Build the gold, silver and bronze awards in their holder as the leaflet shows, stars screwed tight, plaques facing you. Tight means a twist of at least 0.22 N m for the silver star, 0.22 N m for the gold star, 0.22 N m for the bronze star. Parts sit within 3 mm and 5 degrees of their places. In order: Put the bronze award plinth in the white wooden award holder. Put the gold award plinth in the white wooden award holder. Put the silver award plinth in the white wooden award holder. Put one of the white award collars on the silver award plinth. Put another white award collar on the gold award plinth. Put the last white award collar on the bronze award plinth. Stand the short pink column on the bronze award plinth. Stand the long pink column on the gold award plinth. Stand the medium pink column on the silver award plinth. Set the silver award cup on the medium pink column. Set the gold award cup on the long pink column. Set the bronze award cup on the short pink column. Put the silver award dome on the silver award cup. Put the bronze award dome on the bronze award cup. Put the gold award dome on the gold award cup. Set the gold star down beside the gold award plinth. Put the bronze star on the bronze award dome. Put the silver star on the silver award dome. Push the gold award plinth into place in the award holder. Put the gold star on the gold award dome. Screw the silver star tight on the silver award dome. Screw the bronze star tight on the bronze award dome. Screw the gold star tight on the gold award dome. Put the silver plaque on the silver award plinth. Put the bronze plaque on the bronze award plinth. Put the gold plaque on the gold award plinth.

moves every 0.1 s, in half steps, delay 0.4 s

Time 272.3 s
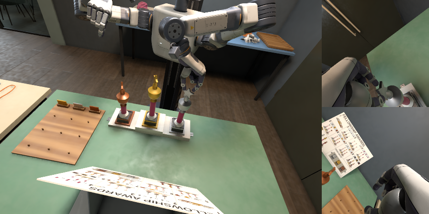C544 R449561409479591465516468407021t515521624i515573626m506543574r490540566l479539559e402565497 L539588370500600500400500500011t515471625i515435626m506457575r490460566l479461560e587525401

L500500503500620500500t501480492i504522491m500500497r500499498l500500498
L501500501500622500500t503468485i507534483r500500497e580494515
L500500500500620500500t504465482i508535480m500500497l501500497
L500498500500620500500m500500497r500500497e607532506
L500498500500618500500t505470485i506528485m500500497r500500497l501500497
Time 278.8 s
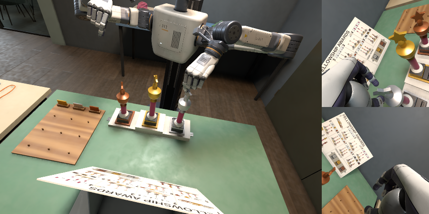C544 R449561409479591465516468407021t515521624i515573626m506543574r490540566l479539559e402565497 L539588370500600500565500576011t514472624i515435625m507457572r490460563l478461558e635551409

L500500500500374497500
L500500500501374499500e383444490
L500502500503374497500e387450497
L500500500503372497500e395458503
L499500501501374499500e406468506
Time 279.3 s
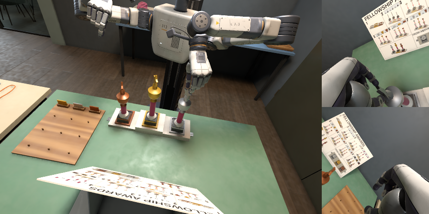C544 R449561409479591465516468407021t515521624i515573626m506543574r490540566l479539559e402565497 L539588370499600500471500596011t515472624i515435625m507457574r490459566l478461560e615535403

L500502500500376500500e425484502
L500514500500400500500
L501530499501436499500t500496500i500503500e468506495
L501528499501502499500t500495500i500505500e486492505
L500514500500564500500t500495500i500505500e514482515
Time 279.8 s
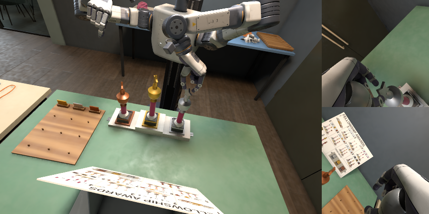C544 R449561409479591465516468407021t515521624i515573626m506543574r490540566l479539559e402565497 L539588370500600500403500523011t515472624i515435625m507457574r490459566l478461560e590525402

L500502503500606500500t500495500i500505500e543482517
L500498503500618500500t500496500i501505500
L500498500500622500500t500499500i500502500e577492515
L500500500500620500500t500488496i502514495m500500499r500500499l501500499
L500500500500620500500t502474489i505527487m500500497r500500497l501500497e609534505
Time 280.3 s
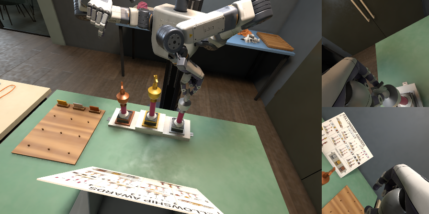C544 R449561408479591466516469406021t515521624i515573626m506543574r490540566l479539559e402565497 L539592370500600500400500493004t515467624i515439626m507457574r490459566l478461560e584523403

L499500501500620500500t504462480i508537478e622562498
L500498500499620501500t504465481i507534480m500500497r500500497l501500497e626584499
L501498499499620501500t505465481m500500497r500500497l501499497
L503496500500620500500m500500497
L501496501500618500500t509466482m500500497r500500497l500500498e597576527
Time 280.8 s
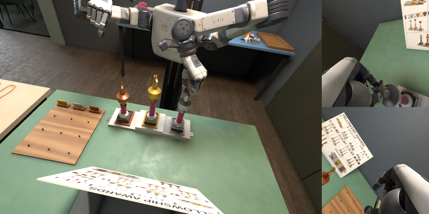C544 R449561409479591465516468407021t515521624i515573626m506543574r490540566l479539559e402565497 L539592370500600500440500580000t516463624i516443625m507457573r490459565l479461559e603524405

L500496500501614501500m500500497l500500498
L501496499500608503500t511466481m500500497r500499497l500500498
L501496499500604503500t506481493i503517493m500500499r500500499l500500499
L500496497500602503500t500499500i500500501m500500502r500500502l500500501
L499492499501588501500t500502500i500498500m500500502r500500502e496538484
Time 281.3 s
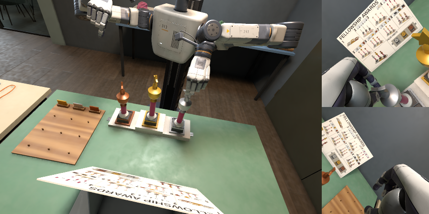C544 R449561409479591465516468407021t515521624i515573626m506543574r490540566l479539559e402565497 L539592370501600500535499594000t510461623i517446624m507456568r490460560l479460554e630543408

L499480499501542501500t500503499i501497499
L499470499503490500500t501507500i500494499m500500502r500500502l500500502
L500476500503440500500t503508500i499492500m500501503l500501503
L500488503503412500500t503506501i498494501m500501504r500501503l500501504
L500498503500396500500t503502501r500501503
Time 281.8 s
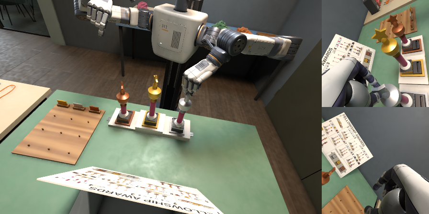C544 R449561409479591465516468407021t515521624i515573626m506543574r490540566l479539559e402565497 L539592370500600499593500536000t511464624i516443626m507456568r491460560l479460554e637554409

L497500500500390500500m499500502e466452488
L497502500500384500500m499499502r500500502l500500502
L497500500500380500500e420428474
L500500500499374499500m500499502
L499500499500374497500r499499501e385420477
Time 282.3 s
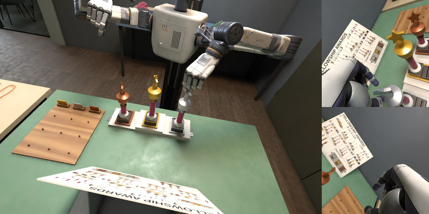C544 R449561409479591465516468407021t515521624i515573626m506543574r490540566l479539559e402565497 L539588370500600501569499572011t514472624i515435625m507457572r491460563l478461558e636552408

L499502499500374497500
L500500500500374497500e383446484
L501502501501374499500e387450494
L501502501503372497500e392452503
L500500500503372497500e399458510
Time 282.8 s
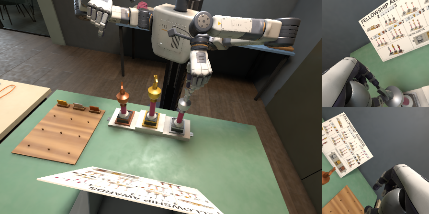C544 R449561409479591465516468407021t515521624i515573626m506543574r490540566l479539559e402565497 L539588370499600500477500597011t515472624i515435625m506456574r490460565l478461560e617537403

L499500501501374499500e415476506
L499498499500400500500
L500500500500444500500
hold
hold
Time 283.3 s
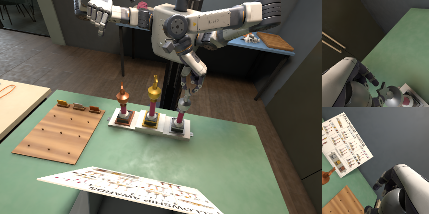C544 R449561409479591465516468407021t515521624i515573626m506543574r490540566l479539559e402565497 L539588370500600500404500529011t515472624i515435625m506456574r490460566l478461560e591525402

hold
L500518500500486500500
L500532500500482500500t500495500i500505500e486502500
L501530499500520500500e496490507
L499510499500576500500t500495500i500505500e519480515
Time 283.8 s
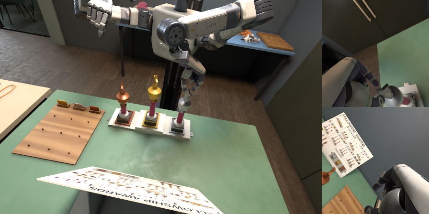C544 R449561409479591465516468407021t515521624i515573626m506543574r490540566l479539559e402565497 L539588370500600500401500483011t515472624i515435625m506456574r490460566l478461560e584524402

L499500501500610500500t500495500i500505500e545482515
L500498503500620500500t500495500i500505500
L501498501500620500500t500499500i500502500
L500500500500620500500t500486495i503516494m500500498r500500499l501500499
L500500500500620500500t502472487i506529486m500500497r500500497l501500497e609536505
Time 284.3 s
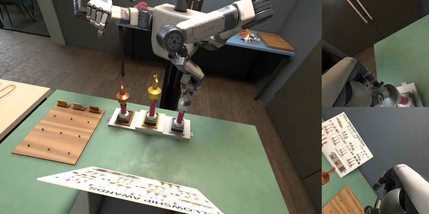C544 R449561408479591466516468406021t515521624i515573626m506543574r490540566l479539559e402565497 L539593370500600500400500497004t515467624i516440625m506456574r490460566l478461560e584523403

L500500500500620500500t504463480i508537478m500500497e622566498
L500498500499620501500i507534479m500500497r500500497l501500497
L503496500499618501500t505466481i508534479m500500497r500500497l501499497
L501496501499620501500i507534480m500500497
L501496501501620501500m500500497r500500497l500500498
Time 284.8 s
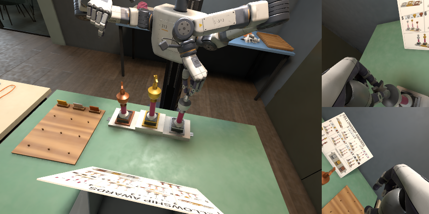C544 R449561409479591465516468407021t515521624i515573626m506543574r490540566l479539559e402565497 L539592370500600500443500582000t515463624i516443625m506456573r490460565l479461559e604524405

L501496499501614501500t509466481i507533480m500500497r500499497l500500498
L500496497500608503500t509470485i506530483r500500498e550554518
L500496497500604503500t505485495i502514494m500500499r500499500
L499496499501602501500t501500500i500499500m500500502r500500502l500500501e510542493
L499490499501580501500t501502500i500497500e499542484
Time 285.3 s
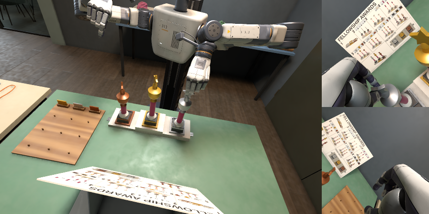C544 R449561409479591465516468407021t515521624i515573626m506543574r490540566l479539559e402565497 L539593371501600500538499592000t511461623i517445625m506456568r490460560l479460555e631543408

L499476499501532501500t501504500i500496500
L501470499501478501500t501508500i499493500m500500502r500500502l501500502
L500478503501434501500t503508500i499492500m500500502l500500503
L500492503501408501500t503505501i499495501m500500502r500499503
L499498501500394500500m500500502r500500502l500500502e479462495
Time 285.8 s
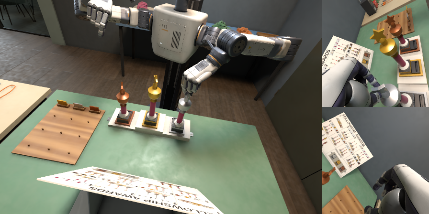C544 R449561409479591465516468407021t515521624i515573626m506543574r490540566l479539559e402565497 L539592370501600499594500534000t511464624i516443625m506456568r490459560l478460554e637555408

L499500499501388499500t501499500m500500502r500500502l500500502
L499500499500384500500m500500502r500500502
L497500500500380500500m500500502r500500502l501500501e415430471
L497500500499376499500l501500501e395420473
L499500499500374497500m500500502e382418477
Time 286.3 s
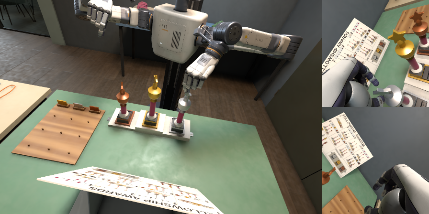C544 R449561409479591465516468407021t515521624i515573626m506543574r490540566l479539559e402565497 L539588370500600500567500575012t514472624i515435626m506456571r490459563l478460557e636552409

L500502500500372497500
L500500500501372499500e383450484
L501502501503374497500e388454495
L500502500503374497500e397456504
L500500500501374499500e403460511
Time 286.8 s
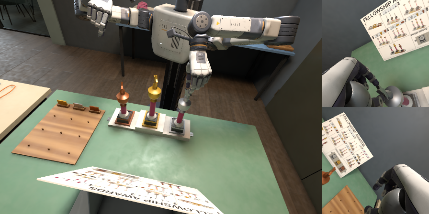C544 R449561409479591465516468407021t515521624i515573626m506543574r490540566l479539559e402565497 L539588370499600500473500596010t515471624i515435626m506456574r490459566l479460559e616536403

L500500500501374499500e421478506
L500510500500398500500
L500528500501430499500t500499501i500504500e466506493
L501530499500494500500t500497501i500506500e486496502
L500518500500560500500t500496500i500506499e512484513
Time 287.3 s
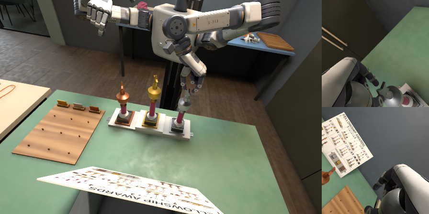C544 R449561409479591465516468407021t515521624i515573626m506543574r490540566l479539559e402565497 L539588370500600500403500525010t515471624i515435626m507456575r490459566l479460559e591525402

L500504503500604500500t500494500i501507500e541482517
L500498503500618500500t500494500i501506500
L500498500500620500500i500500499
L500500500500622500500t500490496i502513495m500500499e589502515
L500500500500620500500t501476489i505527487m500500497r500500497l500500498e606530504
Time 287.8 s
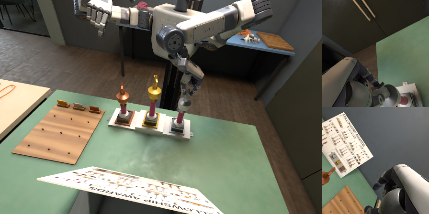C544 R449561408479591466516469406021t515521624i515573626m506543574r490540566l479539559e402565497 L539593370500600500400500491005t515468625i516441626m507456575r490459566l479460559e584523403

L499498501500620500500t503465481i508538479e619556501
L500498500500620500500t504465481i508536479m500500497r500500497l501500497e627582498
L503498500499618501500m500500497r500500497
L501496501499618501500t507466482m500500497l501499498
L501496501501620501500m500500497r500500497l500500498
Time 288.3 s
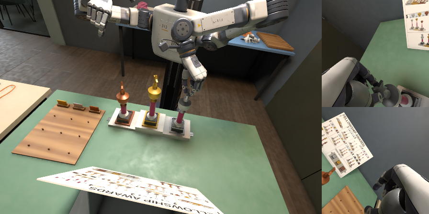C544 R449561409479591465516468407021t515521624i515573626m506543574r490540566l479539559e402565497 L539593370500600500438500579000t516464624i516444625m507456573r490459565l479460559e602523405

L500496500501616501500t509466482i507533480m500500497l500500498e577568526
L501496499500610503500t510465481i507532480m500500497r500500497l500500498
L501496499500604503500t506479492i503519491m500500499r500500499l500500499
L501496499501602501500t501498500i500502500m500500502r500500501l500500501
L499494499501592501500t500502500i499498500e499542484
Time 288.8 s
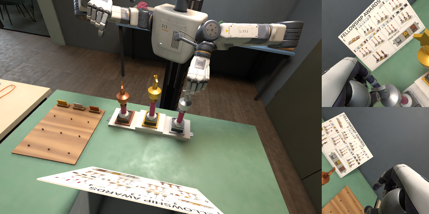C544 R449561409479591465516468407021t515521624i515573626m506543574r490540566l479539559e402565497 L539593370501600500533499595000t511462623i517447625m507456569r490459561l479460555e629543407

L499480499500548503500t500504500i498496500
L499470499501496501500t501507499i499492499m500500502r500500502l501500502
L500474500503444500500t503507500i499491499m500501503r500500503l500500502
L500488503503414500500t503505501i499493500m500501503r500500504
L499498501500398500500t503501501i499497501m500501503l500500502
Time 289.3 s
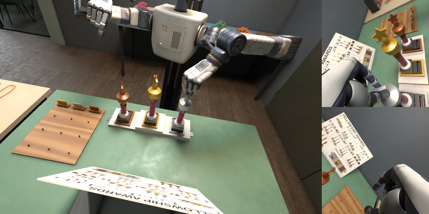C544 R449561409479591465516468407021t515521624i515573626m506543574r490540566l479539559e402565497 L539592370501600499593500537000t511465624i517445625m507456568r491460560l479460554e637554409

L497500500500390500500m500500502
L499502499500384500500m500500502r499500502l500500502e444440479
L499500499500380500500
L500500500499376499500r500500501e402424472
L499500501500374497500l500501501e386422476
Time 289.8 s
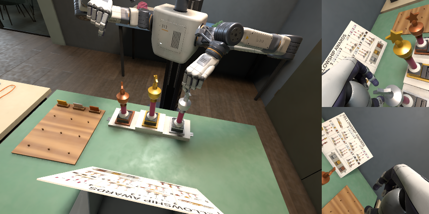C544 R449561409479591465516468407021t515521624i515573626m506543574r490540566l479539559e402565497 L539588370500600500571500570011t514472624i515435625m507457572r491460564l478460557e636552409

L500500500500372497500e379428480
L499500499501374499500
L500502500501372499500l501500500e386450492
L500502500503374497500e392456500
L501500501503374497500e398456511
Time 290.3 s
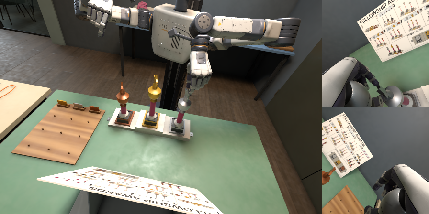C544 R449561409479591465516468407021t515521624i515573626m506543574r490540566l479539559e402565497 L539588370499600500479500598010t515471624i515435625m507457574r490460566l478460559e617537403

L499500501501374499500e416474508
L500498500500394500500
L500500500500438500500
hold
hold
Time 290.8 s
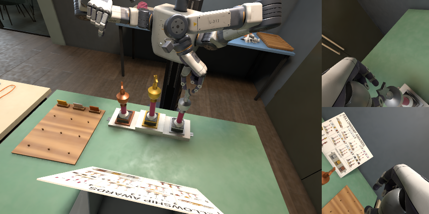C544 R449561409479591465516468407021t515521624i515573626m506543574r490540566l479539559e402565497 L539588370500600500405500532010t515471624i515435625m507457574r490460566l479461559e592525402

hold
L499516499500486500500
L499532499500482500500t500495500i500505500e483500500
L500530497500520500500e494490508
L500512500500576500500t500495500i500505500e518480516
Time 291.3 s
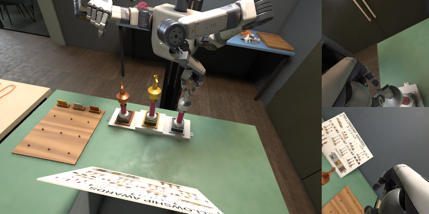C544 R449561409479591465516468407021t515521624i515573626m506543574r490540566l479539559e402565497 L539588370500600500401500483010t515471624i515435625m507457574r490460566l479461559e585524402

L500500503500610500500t500496500i501506500e546482517
L501496504500618500500t500496500i501505500
L501498501500620500500t500496500i500501500
L500500500500620500500t500487495i503515494m500500499r500500499l500500499
L500500500500620500500t501473488i505529486m500500497r500500497l500500497e610536503
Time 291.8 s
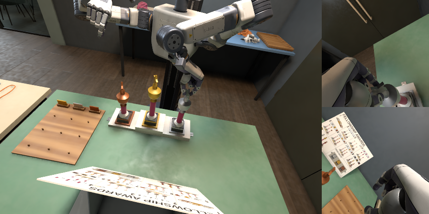C544 R449561408479591466516469406021t515521624i515573626m506543574r490540566l479539559e402565497 L539593370500600500400500497003t515466624i515440626m507457574r490460566l479461559e584523403

L500500500499620501500t503463480i508538478e622564498
L500498500499620501500t504468484i506533482m500500497r500500497l501500497
L500496500499620501500t506466481i506534479m500500497r500500497l501499498
L501496501500618500500t510466481i507532480m500500497l501499498
L501496501500618500500m500500497r500500497l500500498
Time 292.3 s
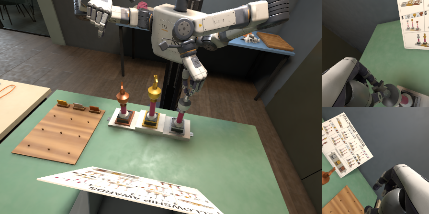C544 R449561409479591465516468407021t515521624i515573626m506543574r490540566l479539559e402565497 L539593370500600501443500582000t515463624i517443625m507457573r490460565l479461558e604524405

L501496499500614503500m500500497l500500498
L501496499500608503500t511470485i506529483
L501496499500602503500t505485495i502514494m500500499
L499496499501600501500t500501500i500499500m500500502r500500501l500500501
L499490499501580501500t500502500i500497500e493534484
